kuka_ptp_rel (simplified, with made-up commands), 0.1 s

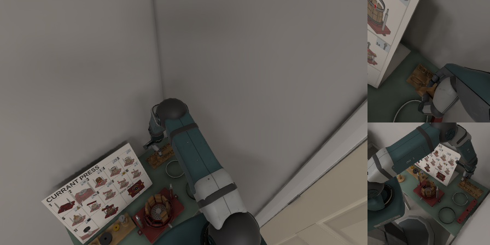R joints -5 67 82 20 -10, 612 57 125, -41 -14 -90, 88 22 -43, 8, tips 18 27 107, 19 56 108, 7 45 67. Torso joints 842. Base. Camera 14 143 1014, 64 -26 -72, -38 -93 0

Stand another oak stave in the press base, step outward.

PTP_REL {A1 -0.78, A2 -2.77, A3 5.12, A4 -1.80, A5 4.13}
GRIP(5.1)
